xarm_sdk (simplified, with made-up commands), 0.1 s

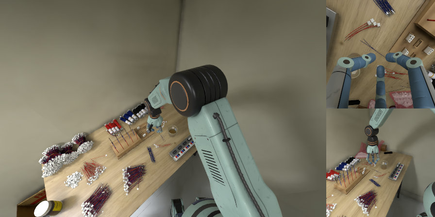R 461 234 112, -1 -1 -100, 79 62 -2, 23, tips 0 -20 146, 17 10 146, -17 10 147. Base. Camera 49 206 796, 65 -3 -76, -5 -100 0
arm.set_servo_cartesian([461.0, 233.6, 112.4, -178.9, 0.1, 128.2])
arm.set_gripper_position(141)
arm.move_thumb(0.0, -19.6, 146.4)
arm.move_index(17.3, 10.0, 146.4)
arm.move_middle(-17.0, 9.9, 146.9)
base.move(0.0, 0.0, 0.0)

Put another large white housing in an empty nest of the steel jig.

arm.set_servo_cartesian([469.7, 291.3, 102.4, -179.3, -0.2, 128.3])
arm.set_gripper_position(139)
arm.move_index(17.6, 10.1, 146.5)
arm.move_middle(-17.0, 9.7, 146.9)
base.move(-0.3, 0.0, 0.0)
